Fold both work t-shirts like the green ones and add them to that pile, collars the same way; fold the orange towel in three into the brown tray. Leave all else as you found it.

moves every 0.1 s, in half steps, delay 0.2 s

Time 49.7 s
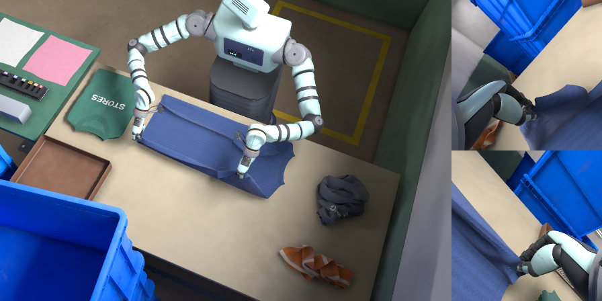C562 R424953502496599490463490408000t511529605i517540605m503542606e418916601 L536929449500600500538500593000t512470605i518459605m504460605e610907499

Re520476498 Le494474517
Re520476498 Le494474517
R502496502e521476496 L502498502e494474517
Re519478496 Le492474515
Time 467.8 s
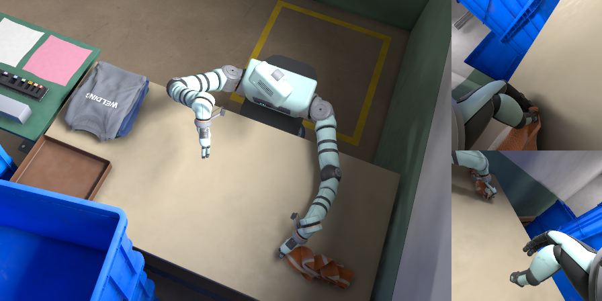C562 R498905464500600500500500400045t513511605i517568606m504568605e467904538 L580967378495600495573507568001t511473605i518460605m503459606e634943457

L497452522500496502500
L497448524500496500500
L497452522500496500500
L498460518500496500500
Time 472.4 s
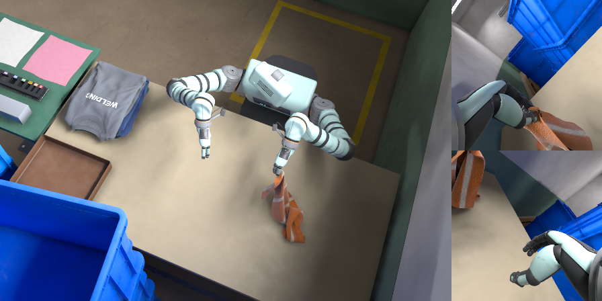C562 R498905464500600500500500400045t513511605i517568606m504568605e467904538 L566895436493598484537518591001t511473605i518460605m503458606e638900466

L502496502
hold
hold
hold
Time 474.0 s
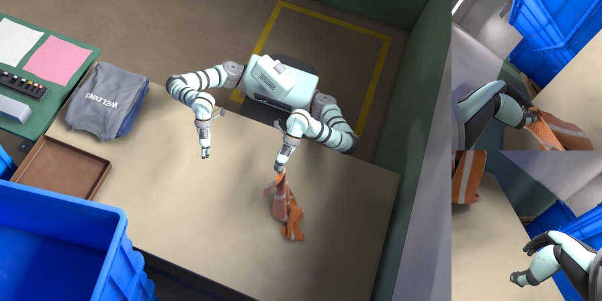C562 R498905463500600500500500400045t513511605i517568606m504568605e466901540 L567888437493598484537518591001t511473605i518460605m503458606e640891470

Re501486508 L501468504e501466512
R500500502e501484508 L502464502e501464512
Re503482508 L502462502e501462512
Re503482508 L502462502e501460512
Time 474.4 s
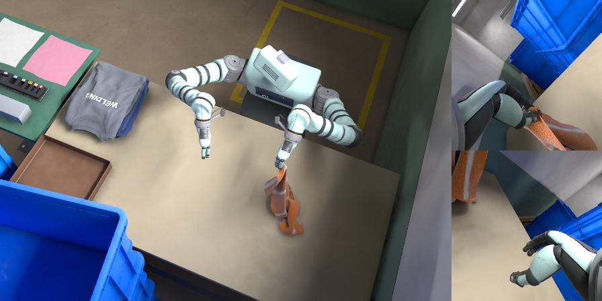C562 R498905463500600500500500400045t513511605i517568606m504568605e466898542 L567882437493598483537518591001t511473605i518460605m503458606e641885472

Re503480508 L502460502e498460514
Re505482509 L500460502e494462513
R500500500e505482509 L500458502e494460513
Re507478509 L502454502e496456514
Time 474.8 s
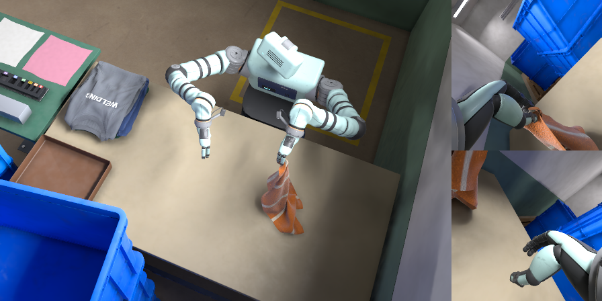C562 R498905464500600500500500400045t513511605i517568606m504568605e466893546 L567874437493598483537518591001t511473605i518460605m503458606e642875476

Re507478509 L502454502e496456514
Re507476509 L502452502e494454515
Re507480507 L502454502e492460513
Re507484505 L500460500e493464511
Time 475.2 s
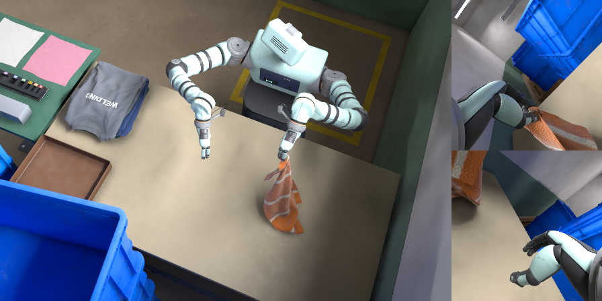C562 R498905464500600500500500400045t513511605i517568606m504568605e467888549 L567864437493598483537518591001t511473605i518460605m503458606e641865479

Re509482505 L500460500e495462511
Re509480507 L502458502e495460511
Re509478507 L503452504e494458513
Re509480505 L501458504e493462511
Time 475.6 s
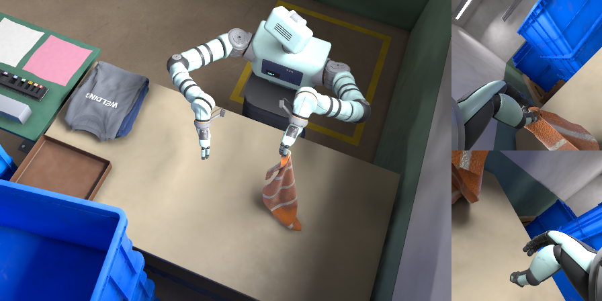C562 R498905463500600500500500400045t513511605i517568606m504568605e468883551 L567855437493598483537518591001t511473605i518460605m503458606e641855483

R502498502e510482503 L502462500e493464509
Re512482503 L500460500e493464511
R502496502e511480505 L500458502e491462511
Re511478505 L502458502e493462511
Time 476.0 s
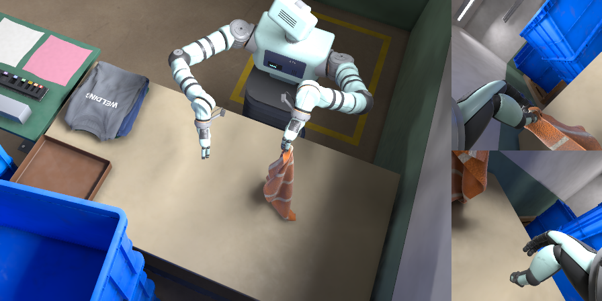C562 R498905464500600500500500400045t513511605i517568606m504568605e470878553 L567847437493598483537518591001t511473605i518460605m503458606e640846486

Re512480503 L502460502e493462509
Re512482503 L502462502e493464509
Re512482501 L502462502e493464509
R500496502e512482501 L502466500e493468507
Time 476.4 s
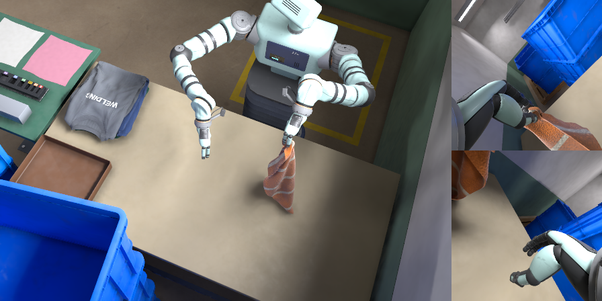C562 R498905464500600500500500400045t513511605i517568606m504568605e472873555 L567838437493598483537518591001t511473605i518460605m503458606e639837488

Re512482501 L502468500e493470505
R502496502e510486501 L502470502e493474505
Re508488499 L502474502e491478505
Re508490499 L502474502e489482505
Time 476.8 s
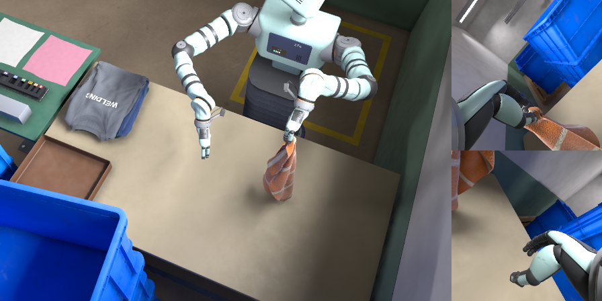C562 R498905464500600500500500400045t513511605i517568606m504568605e474867557 L567830436493598483537518591001t511473605i518460605m503458606e639828490

Re508490499 L502476502e492482503
Re508492499 L502480502e492486503
L501484504e492490501
R502494502 L501486504e494494501
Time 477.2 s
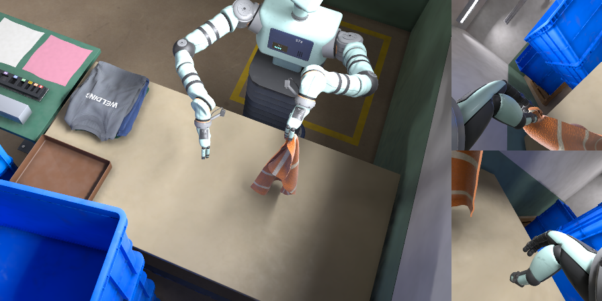C562 R498905463500600500500500400045t513511605i517568606m504568605e475865557 L567827436493598483537518591001t511473605i518460605m503458606e638825491

L502488502
hold
hold
hold
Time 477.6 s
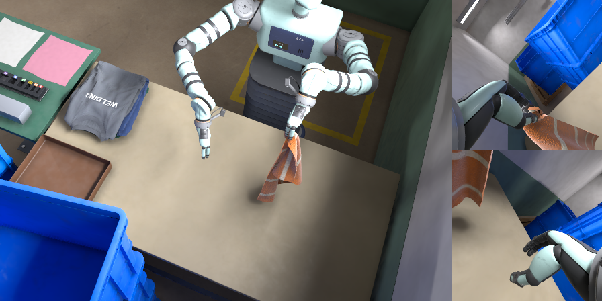C562 R498905464500600500500500400045t513511605i517568606m504568605e475864557 L566825436493598483537518591001t511473605i518460605m503458606e638823491

L503494504502500500500
hold
hold
hold
